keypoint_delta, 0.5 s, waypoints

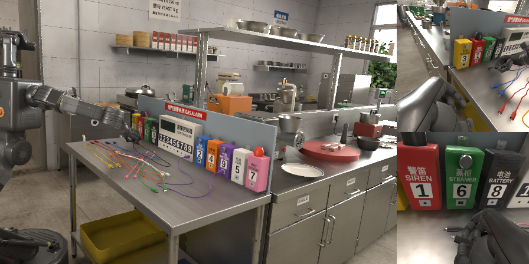R -385 506 1892, -12 87 48, 97 0 25, 0, tips 18 36 105, 19 57 107, 6 43 69, -10 40 61, -21 40 55. L -721 392 2062, 27 74 -61, -91 0 -41, 13, tips 15 -27 124, 15 -66 125, 6 -44 74, -10 -41 66, -21 -39 59. Base. Camera 526, 1 21 98, 100 -6 0

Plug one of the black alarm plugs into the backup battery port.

R501464474553504504553504485t501512494i502488493m500500495r500500497l500501496 L500500499495500499504500503t500500499i500499500m500500500r500500500l501500500 B500500500
